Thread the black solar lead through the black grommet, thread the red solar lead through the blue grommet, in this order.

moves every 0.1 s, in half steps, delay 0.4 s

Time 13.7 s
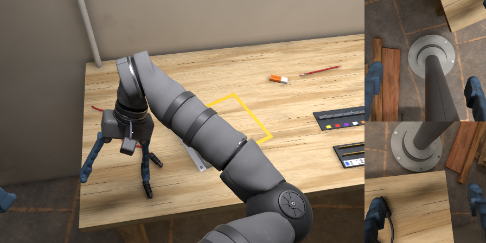C553 R463658330475591467408467479124e538613293 L409627308500600500592500460124e326565310

R524486540523492483500
R519486533520492487500
R516488528517494488500
R512488523514496492500
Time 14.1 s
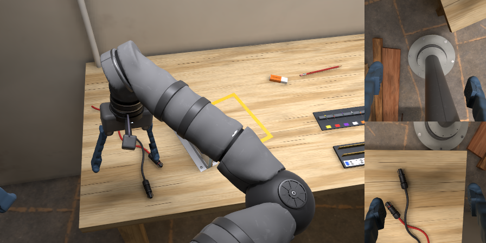C553 R468656339489598484407484467124e537607295 L409627308500600500592500460124e326565310

R509490516508496494500
hold
R503498503
R501500502502500499500
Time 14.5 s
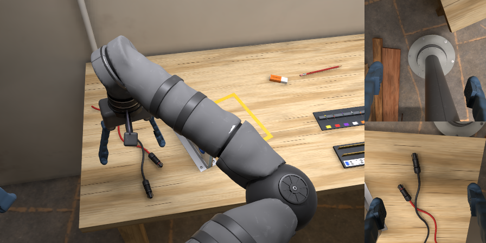C553 R471654345497600496408496462124e536604295 L409627308500600500592500460124e326565310

hold
hold
hold
R500520500500500500478
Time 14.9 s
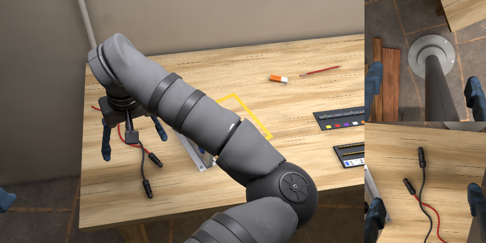C553 R473653347500600499408500460124e536603295 L409627308500600500592500460124e326565310

R500544500500500500460
R500576500500500500460
R500598500500500500460
R500610500500500500460
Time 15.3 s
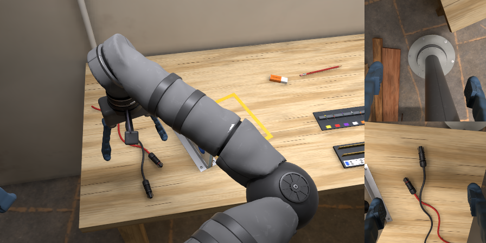C553 R473653347500600500408500460124e536603295 L409627308500600500592500460124e326565310

R500608500500500500462
R500594500
R500576500
R500548500
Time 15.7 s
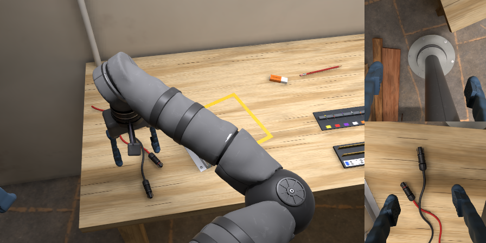C553 R473665347500600500408500460075e537607295 L409627308500600500592500460124e326565310

hold
hold
hold
hold
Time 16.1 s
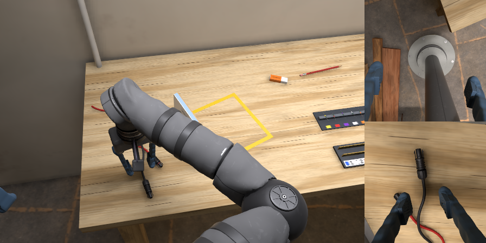C553 R473680348500600500408500460043e536615294 L409627308500600500592500460124e326565310

R503516501500502500489
R503532503500504500484
R503544503500506500500
R503548501500504500485
R501544502
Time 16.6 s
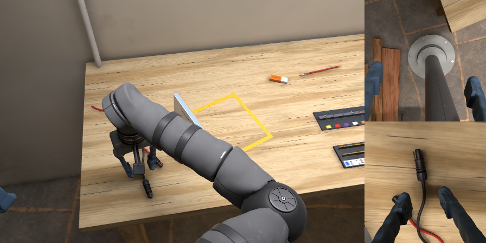C553 R473682347500600500408500460043e537616294 L409627308500600500592500460124e326565310

R502540499
R500526500
R500514500
hold
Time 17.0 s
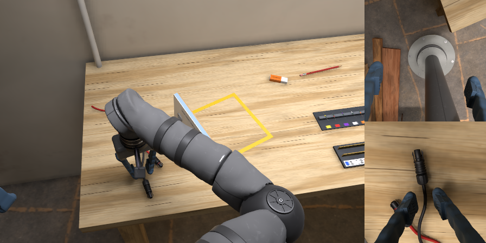C553 R473688348500600500407500462024e536619294 L409627308500600500592500460124e326565310

R500502500
R500500500500500500476
hold
R500500500
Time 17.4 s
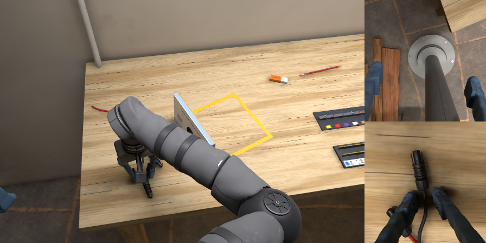C553 R473693348500600500407500463024e536621293 L409627308500600500592500460124e326565310

hold
hold
hold
hold
hold
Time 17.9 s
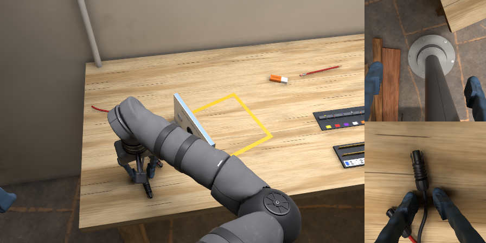C553 R473693348500600500407500463019e536622293 L409627308500600500592500460124e326565310

hold
R500474500500496500500
R500444500500492500500
R502412504500482500500
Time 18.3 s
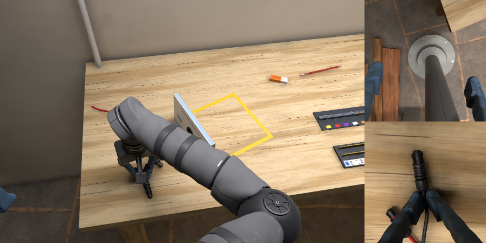C553 R473693348500600500407500463005e536622293 L409627308500600500592500460124e326565310

R505398507500470500500
R510408513500446500500
R514428522498422501500
R519456529498406501500
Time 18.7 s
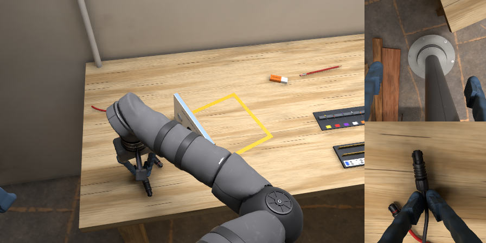C553 R473688348500600500408500460005e536620293 L409627308500600500592500460124e326565310

R519476533500398500500
R521494534500394500500
R521502534502394499500
R525508537502394499500
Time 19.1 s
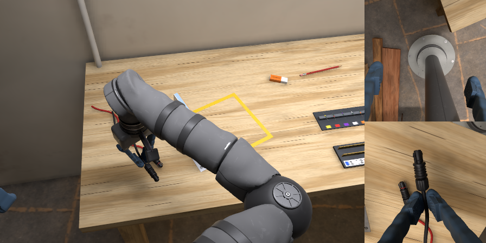C553 R474675350500600500421500439005e537612294 L409627308500600500592500460124e326565310

R527514537502396499500
R532520539500398500500
R536528539500404500500
R540534537500422500500
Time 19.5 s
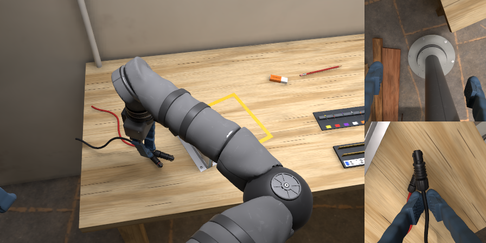C553 R478673356500600500475500403005e536607296 L409627308500600500592500460124e326565310

R539538531502442499500
R528528520
R515516511502484499500
hold
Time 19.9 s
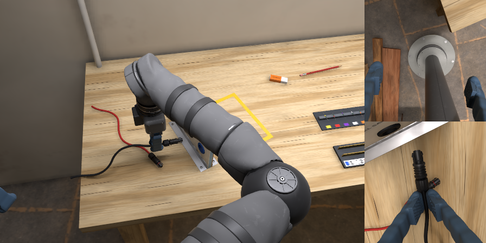C553 R483676362500600499531500405005e535605297 L409627308500600500592500460124e326565310

R501502502500498500500
hold
hold
hold
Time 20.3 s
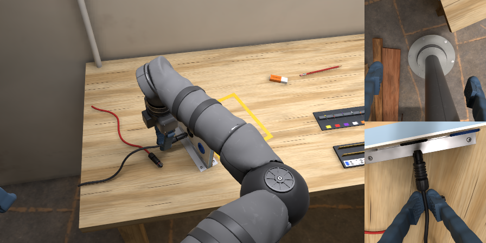C553 R488680365500600500549500413005e535606297 L409627308500600500592500460124e326565310

R502498499
R505498502500498500500
R511498504499496503500
R511498506
R511498506500496500500
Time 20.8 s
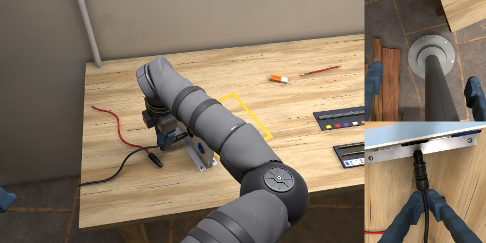C553 R488680366500600500549500413005e535606297 L409627308500600500592500460124e326565310

R512500508
R514500507
R514500507500500500500
R514500507
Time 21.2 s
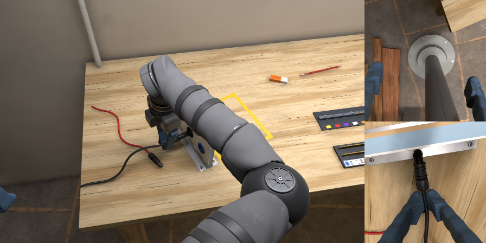C553 R489680366499600500550500414005e535606297 L409627308500600500592500460124e326565310

R512500508
R512500508
R512500508
R514500507
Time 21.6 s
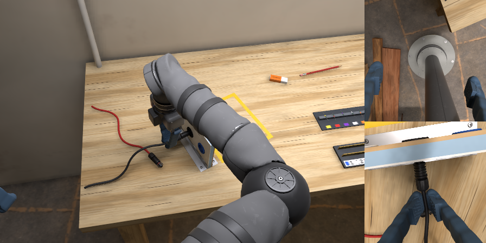C553 R491680367500600500551500414005e535606297 L409627308500600500592500460124e326565310

R514500507
R514500507
R514500507
R512500508
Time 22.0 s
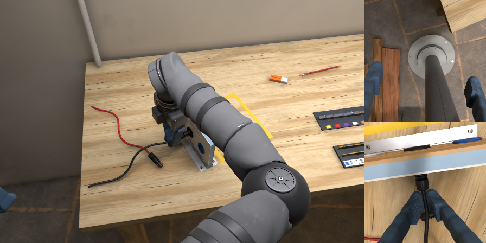C553 R493680369500600500551500414005e535606297 L409627308500600500592500460124e326565310

R511500506
R511500506
R512500508
R514500507
